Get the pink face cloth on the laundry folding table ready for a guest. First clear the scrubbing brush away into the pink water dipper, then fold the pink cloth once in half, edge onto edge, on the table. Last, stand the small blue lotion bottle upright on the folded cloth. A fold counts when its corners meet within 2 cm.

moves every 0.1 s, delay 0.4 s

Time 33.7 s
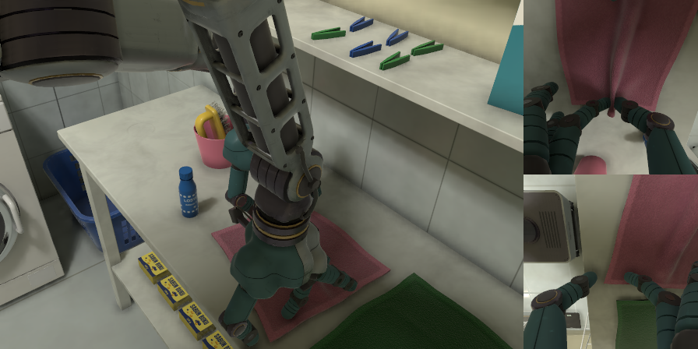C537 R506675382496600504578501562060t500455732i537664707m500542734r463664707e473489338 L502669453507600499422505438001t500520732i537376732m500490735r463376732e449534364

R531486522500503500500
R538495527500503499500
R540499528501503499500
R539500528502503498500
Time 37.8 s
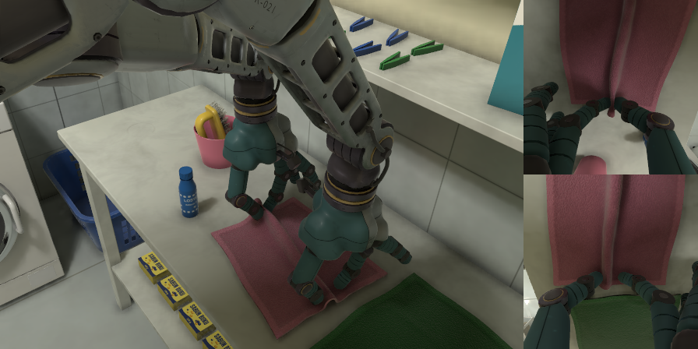C537 R534675402498600505583499556031t500469731i537664706m500528734r463664707e479508342 L502669453507600499422505438001t500520732i537376732m500490735r463376732e449534363

Rt500505500m500494500
Rt500505500m500494500
Rt500505500m500495500
Rt500505500m500494500
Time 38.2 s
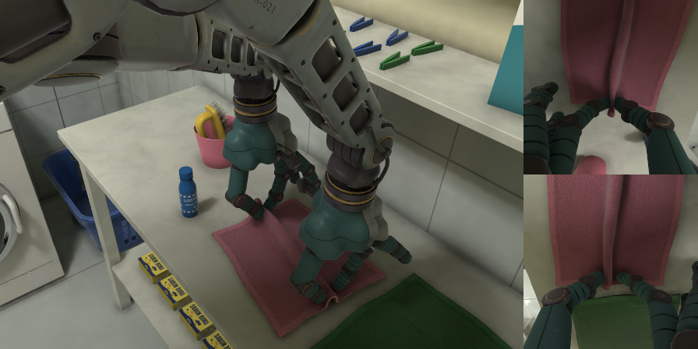C537 R534674402498600505583499556024t500472732i537664706m500524735r463664707e479508342 L502669453507600499422505438001t500520732i537376732m500490735r463376732e449534363

Rt500505500m500494500
Rt500505500m500494500
Rt500505500m500494500
Rt500506500m500494500
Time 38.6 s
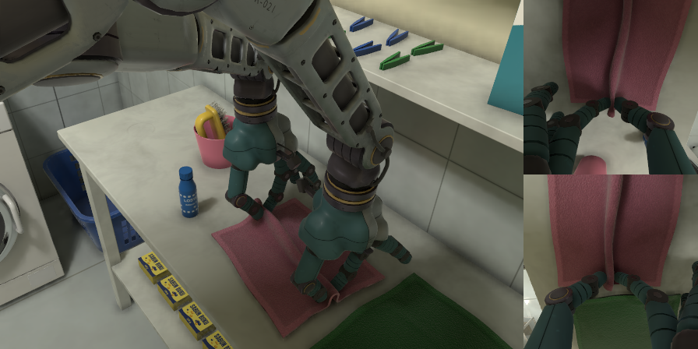C537 R534674402498600505583499556012t500478732i537664706m500518735r463664707e479508342 L502669453507600499422505438001t500520732i537376732m500490735r463376732e449534363

Rt500505498i500499501m500492497r500500501
Rt500515493i500494506m500477489r500494505
Rt500524489i500490508m500464481r500490508
Rt500527488i500490508m500461479r500490508
Rt500526488i500490508r500490508
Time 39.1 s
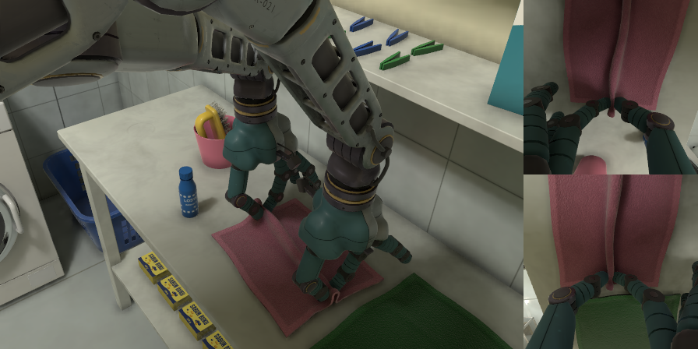C537 R534674402498600505583499556005t500481733i537664706m500514736r463664706e479507342 L502669453507600499422505438001t500520732i537376732m500490735r463376732e449534363

Ri500490507r500490507
Ri500489507r500489507
Ri500489507r500489507
R499499499i500489507r500489507 L499497500
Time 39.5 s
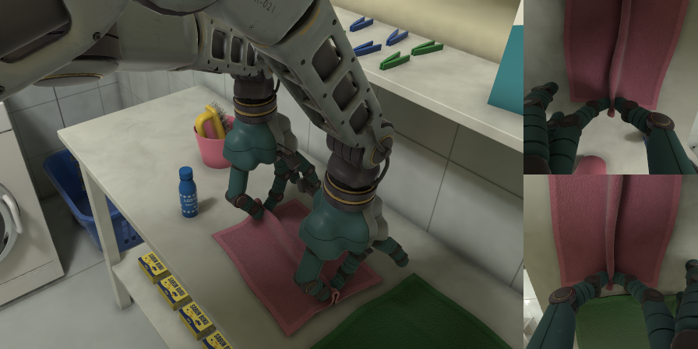C537 R534674402498600505583499556002t500483732i537655714m500512735r463656713e479508342 L502669453507600499422505438001t500520732i537376732m500490735r463376732e449534363

R499495499501500499500i500489506r500489506 L499495500
R499489500501499498500i500489506r500489506 L499490500501500499500
R500482500501499497500i500491505r500489506 L499485500501500498500
R502475502502499497500i500492504r500491504 L500480500502500498500
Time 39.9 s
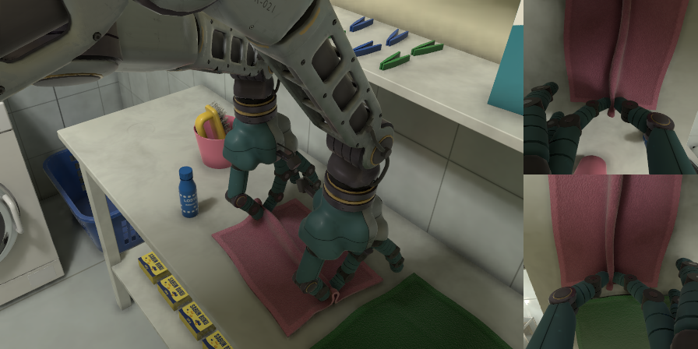C537 R534674402498600505583499556002t500483732i537642723m500512735r463641723e479507342 L502669453507600499422505438001t500520732i537376732m500490735r463376732e449534363

R503471502502499497500 L500476501502500498500
R506469503502498497500 L501474501502500498500
R507469504502498497500 L500472501502500498500
R506469504502498497500i500499500 L500473501502500498500
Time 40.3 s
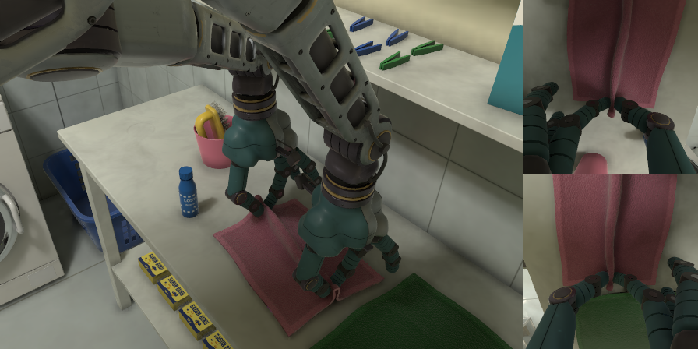C537 R535671402500600507582496556002t500483732i537630730m500512735r463630730e478503341 L502666453509600500422507438001t500520732i537376732m500490735r463376732e449531362

R506468504502498496500 L500474501502500498500
R506470503502498497500 L501476501502500498500
R505474503502498498500 L500480501501500498500
R504480503501499498500 L500485500501500499500
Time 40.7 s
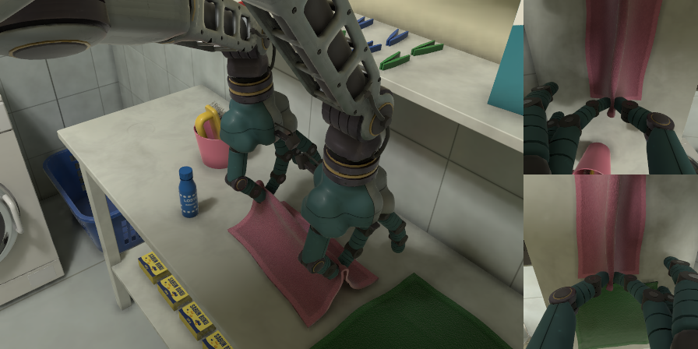C537 R538657404505599511580489559002t500483732i537625732m500512735r463624732e475491336 L503654454513599504422512439001t500520732i537376732m500490735r463376732e448522357

R502487502 L500491500
R500493501500499499500 L499495500500500500500
L498497501
R498498500500500500500
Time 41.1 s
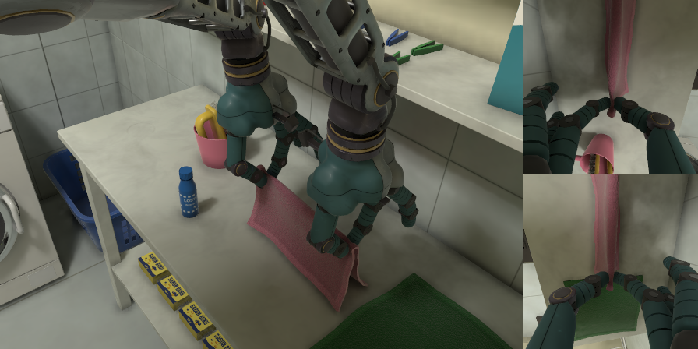C537 R541645405509598515578483560002t500483732i537624732m500512735r463624732e473484333 L504645454516598506423517439001t500520732i537376732m500490735r463376732e447516354

hold
hold
hold
hold
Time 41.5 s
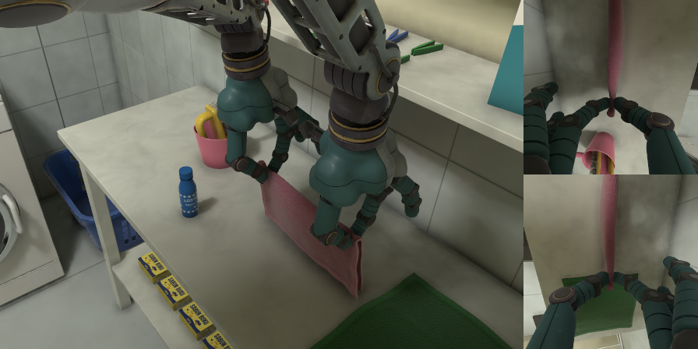C537 R541643406511598515577482561002t500483732i537624732m500512735r463624732e472483333 L504644454516598506423517439001t500520732i537376732m500490735r463376732e447515354

hold
hold
hold
hold
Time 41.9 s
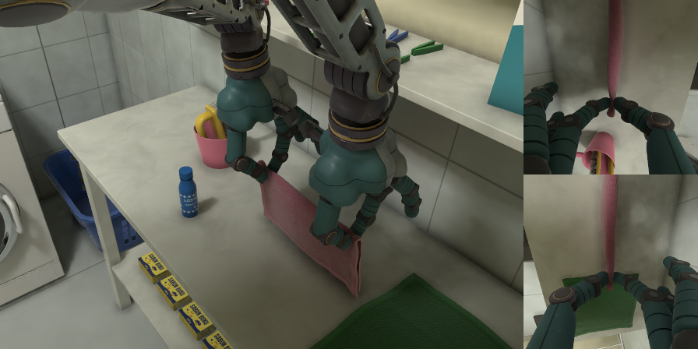C537 R541643406510598515578483561002t500483732i537624732m500512735r463624732e472483333 L504644454516598506423517439001t500520732i537376732m500490735r463376732e447515354

hold
Le499499506
Le497492511
Le495487514
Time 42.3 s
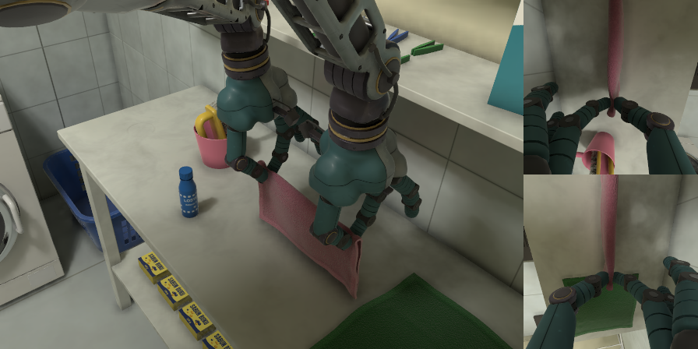C537 R541643406510598515578483561002t500483732i537624732m500512735r463624732e472483333 L504644455516598506423517439001t500520732i537376732m500490735r463376732e447515354

Le494486516
Le494487517
Le494488517
R497499498 L497498499e495491512
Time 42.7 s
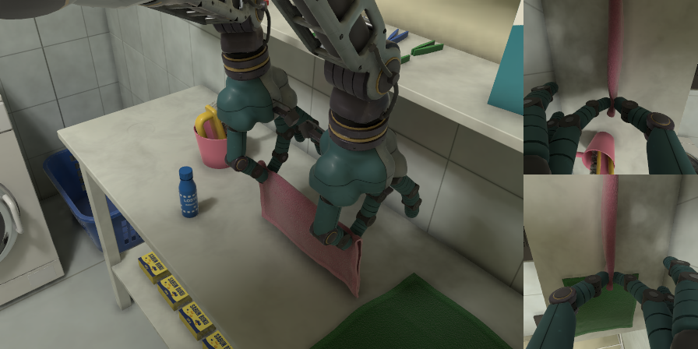C537 R541643406510598515578483561002t500483732i537624732m500512735r463624732e472483333 L504644455516598506423517439001t500520732i537376732m500490735r463376732e445511357

R494501495501500499500 L494500496501500499500
R488504491 L488504491501500498500
R482507486502500498500 L482507486502500498500
R477511482502500497500 L476512482502500498500
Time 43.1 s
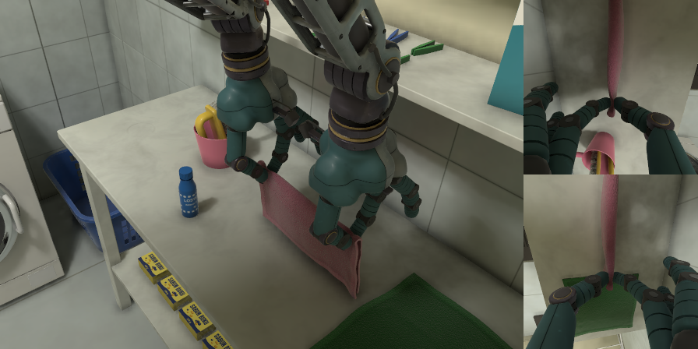C537 R541643406510598515578483561002t500483732i537624732m500512735r463624732e472483333 L504644454516598506423517439001t500520732i537376732m500490735r463376732e442504362

R473515480502500497500 L474516480502500497500e495486496
R472519480502500497500 L473519480502500497500e493484504
R474521480502500497500 L474521481502500497500
R476522481502500497500 L476522482502500498500
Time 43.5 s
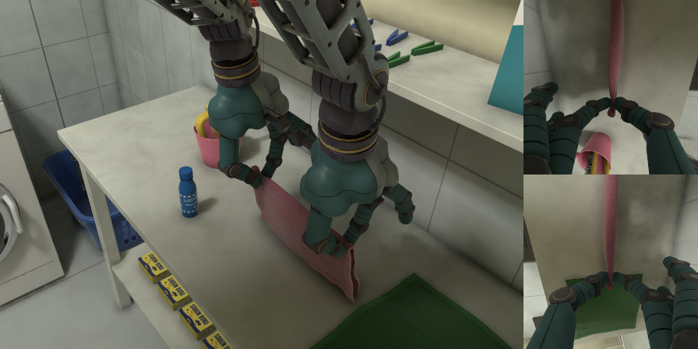C537 R536646401513598517577480560002t500483732i537624732m500512735r463624732e470478331 L498647450519598508423520439001t500520732i537376732m500490735r463376732e441498358

R478522483502500498500 L478522483502500498500
R479521484501500498500 L480521484501500498500
R481520486501500498500 L480521485501500498500e502507506
R483519488501500498500 L482520487501500498500e507514498
